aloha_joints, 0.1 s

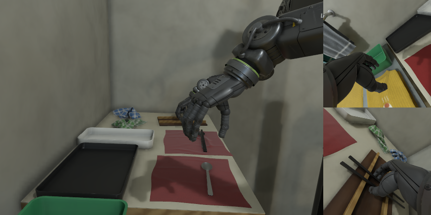R joints 1 38 -6 73 51 -38 -18, 472 -425 25, 0 0 -100, 100 9 0, 27, tips 13 19 104, 20 59 105, 5 59 105, -8 34 55, -18 33 50. L joints 31 76 -54 119 35 -56 65, 463 345 217, 0 0 -100, -98 -17 0, 50, tips 12 -8 104, 18 -71 106, 3 -71 105, -10 -71 102, -23 -73 92. Torso joints 935. Base. Camera 529 789 373, 5 -97 -24, -100 -6 2
[0.540, 1.335, -0.945, 2.075, 0.603, -0.984, 1.133, 0.62, 0.012, -0.008, 0.104, 0.018, -0.071, 0.106, 0.003, -0.071, 0.105, -0.010, -0.071, 0.102, -0.023, -0.073, 0.092, 0.019, 0.664, -0.098, 1.275, 0.885, -0.668, -0.308, 0.34, 0.013, 0.019, 0.104, 0.020, 0.059, 0.105, 0.005, 0.059, 0.105, -0.008, 0.034, 0.055, -0.018, 0.033, 0.050, 0.935, 0.000, 0.000, 0.000]

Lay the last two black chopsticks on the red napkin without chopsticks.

[0.539, 1.335, -0.945, 2.075, 0.603, -0.984, 1.133, 0.62, 0.012, -0.008, 0.104, 0.018, -0.071, 0.106, 0.003, -0.070, 0.105, -0.010, -0.071, 0.102, -0.023, -0.073, 0.092, 0.019, 0.664, -0.098, 1.275, 0.885, -0.668, -0.308, 0.33, 0.013, 0.018, 0.104, 0.020, 0.057, 0.105, 0.005, 0.057, 0.105, -0.009, 0.034, 0.055, -0.018, 0.033, 0.050, 0.935, 0.000, 0.000, 0.000]
